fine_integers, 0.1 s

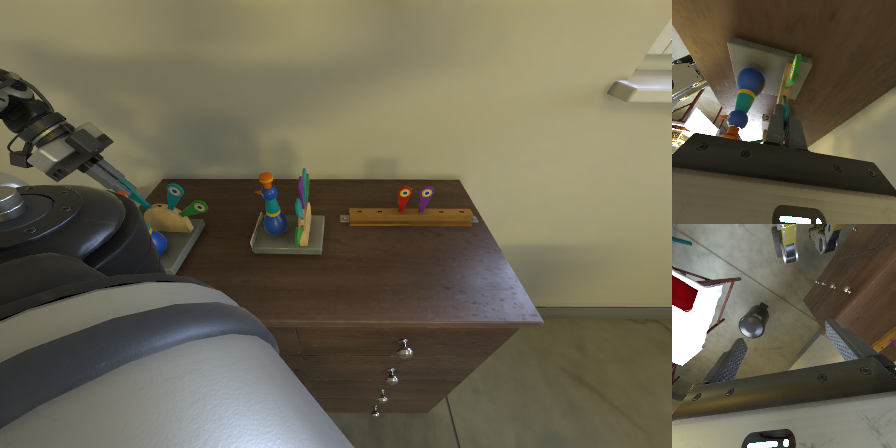R 280 -195 352, 0 0 -100, 0 100 0, 110. L 107 663 133, 33 -38 -87, 75 66 0, 4. Base. Head 45 44. Camera 99 58 446, 52 51 -69, 70 -71 0
27997,-19540,35162,-10,-31398,3,11000,10653,66270,13277,10919,24141,-2991,426,0,0,0,7773,7627

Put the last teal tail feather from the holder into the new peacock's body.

27996,-19541,35162,-11,-31398,3,11000,10767,66148,12956,10919,24135,-2992,25,0,1,1,7751,7628
